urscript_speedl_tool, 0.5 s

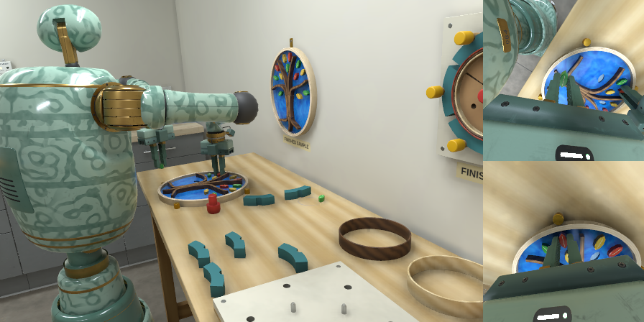R -112 392 1317, -1 100 0, 91 1 -40, 15. L -293 307 1193, 0 100 0, 70 0 71, 15. Base. Camera 416, -2 26 97, 100 8 0

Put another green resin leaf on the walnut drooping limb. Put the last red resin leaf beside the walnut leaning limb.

speedl(in_tool([0.001, 0.000, 0.000, 0.00, 0.00, 0.00]), a=5) # right
rq_move(186) # right
speedl(in_tool([0.000, 0.000, 0.000, 0.00, 0.00, 0.00]), a=5) # left
rq_move(255) # left
set_base([0.000, 0.000, 0.000])
